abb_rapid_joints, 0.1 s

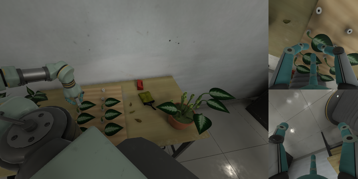R joints 78 98 -91 137 -127 95 110, 252 -430 201, 0 0 -100, 17 99 0, 142, tips 0 -82 147, 71 41 147, -71 41 147. L joints 88 111 -110 113 -125 85 -3, 185 588 141, -5 3 -100, 95 31 -4, 29, tips 0 22 147, 20 -11 147, -19 -11 147. Torso joints 394. Base. Head 40 46. Camera 83 52 699, 53 44 -72, 64 -77 0
T_ROB_R: MoveAbsJ [78.1,97.6,-91.5,136.6,-127.3,95.3,110.5], vmax, fine, tool0;
T_ROB_R: g_MoveTo 142.1;
T_ROB_R: Set_thumb [0.0,-81.8,146.7];
T_ROB_R: Set_index [70.7,40.8,146.7];
T_ROB_R: Set_middle [-70.7,40.8,146.7];
T_ROB_L: MoveAbsJ [87.9,110.8,-110.5,113.2,-124.9,85.4,-2.7], vmax, fine, tool0;
T_ROB_L: g_MoveTo 28.7;
T_ROB_L: Set_thumb [0.0,22.2,146.7];
T_ROB_L: Set_index [19.5,-11.1,146.7];
T_ROB_L: Set_middle [-19.4,-11.1,146.7];
Set_torso [393.7];
Set_base [0.0,0.0,0.0];
Set_head [40.0,46.2];

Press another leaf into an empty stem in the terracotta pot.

T_ROB_R: MoveAbsJ [78.2,97.7,-91.3,136.6,-127.3,95.5,110.4], vmax, fine, tool0;
T_ROB_L: MoveAbsJ [88.1,112.2,-113.6,108.3,-123.4,80.9,-5.1], vmax, fine, tool0;
T_ROB_L: g_MoveTo 28.5;
T_ROB_L: Set_thumb [0.0,22.6,146.8];
T_ROB_L: Set_index [19.4,-10.9,146.8];
T_ROB_L: Set_middle [-19.8,-11.5,146.7];
Set_torso [392.6];
